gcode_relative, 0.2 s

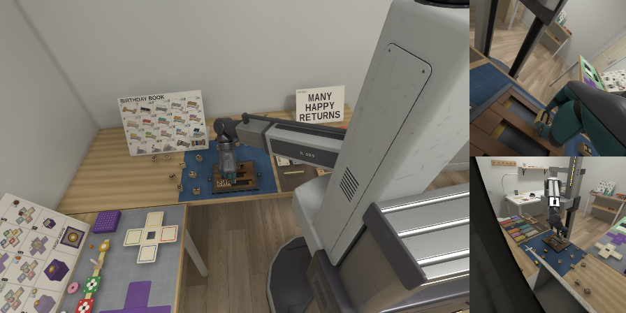R 360 384 57, 0 1 -100, -99 12 0, 6, tips 15 28 121, 15 65 122, 7 33 70, -8 28 65, -17 31 56. Base. Camera -271 419 848, 69 -6 -72, -17 -98 -8

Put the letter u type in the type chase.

G91 G1 X-1.1 Y0.9 Z-3.3 A-0.1 B0.4 C-0.5 S0.0
